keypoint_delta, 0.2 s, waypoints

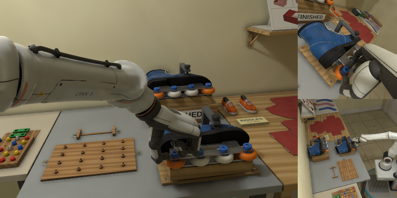R 52 426 583, 0 100 1, 91 -1 41, 14, tips 25 43 154, 25 94 157, 8 62 106, -14 57 94, -30 56 85. Base. Camera 516, -2 38 93, 100 5 0

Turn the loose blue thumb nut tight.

R514501510503499502495499498t499500500i500497500m500500500l500500500
